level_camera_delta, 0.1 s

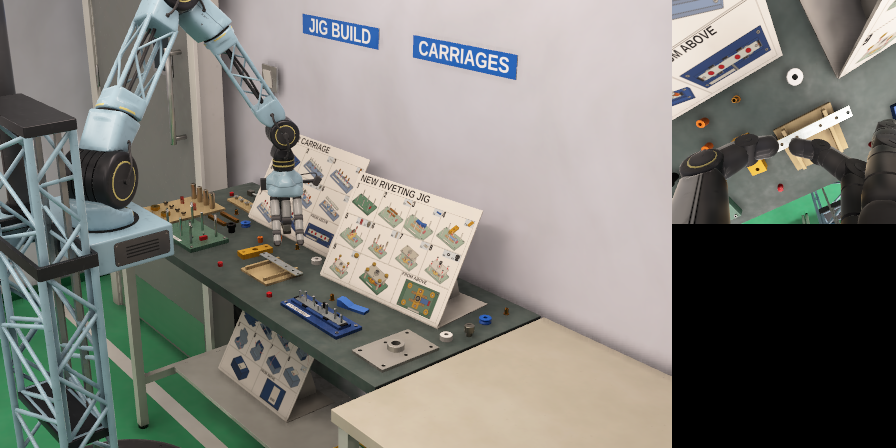R -140 915 2290, 2 100 -5, 11 -5 -99, 11, tips 0 -19 158, 30 120 161, 0 16 160, -30 123 158. Base. Camera 1011, 0 36 93, 100 0 0

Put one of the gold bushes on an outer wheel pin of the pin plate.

R510512537500483495506t500497500i500504497m500504500r500501498 B500500500
